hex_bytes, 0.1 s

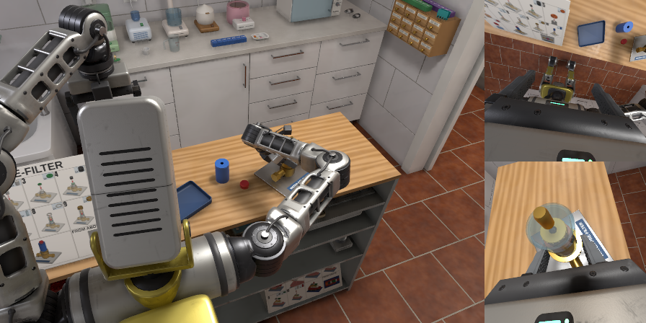R 168 852 921, 61 73 29, 43 0 -90, 58. L -273 467 616, 0 100 0, 94 0 35, 110. Base. Camera 931, 1 68 73, 100 -1 0

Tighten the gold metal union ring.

8037FC8036AB7FF970880800800800800800800000800800800
